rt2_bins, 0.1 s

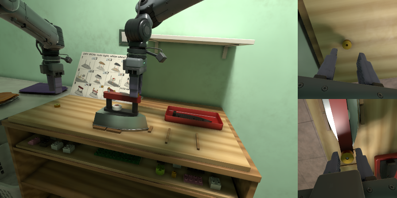R 317 -46 162, 1 0 -100, 100 3 1, 35. L 372 366 105, 0 0 -100, -33 -94 0, 42. Base. Camera -204 -221 321, 92 22 -31, 25 -97 7

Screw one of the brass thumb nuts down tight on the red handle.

0 129 128 127 128 129 173 160 128 128 128 128 128 128 141 128 128 128
